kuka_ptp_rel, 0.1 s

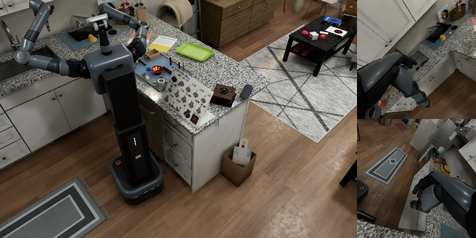R joints 74 51 -46 83 111 -85 -45, 613 -99 372, 0 0 -100, -5 100 0, 19, tips 16 29 124, 25 65 125, 6 65 124, -14 65 121. L joints 82 82 -36 110 87 -98 47, 548 256 583, 0 0 -100, -100 0 0, 96, tips 17 13 122, 29 -106 123, 6 -107 125, -18 -107 121. Torso joints 841. Base. Camera -1508 354 1494, 61 -34 -71, -50 -87 -2

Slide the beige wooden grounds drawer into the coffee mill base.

R: PTP_REL {A1 0.09, A2 -0.24, A3 -0.07, A4 -0.46, A5 -0.05, A6 -0.08, A7 -0.20}
R: GRIP(19.6)
L: PTP_REL {A1 0.03, A2 -0.22, A3 -0.16, A4 -0.25, A5 -0.17, A6 0.03, A7 -0.10}
SET_base({forward 3.6, left 0.0, turn_left -0.14})
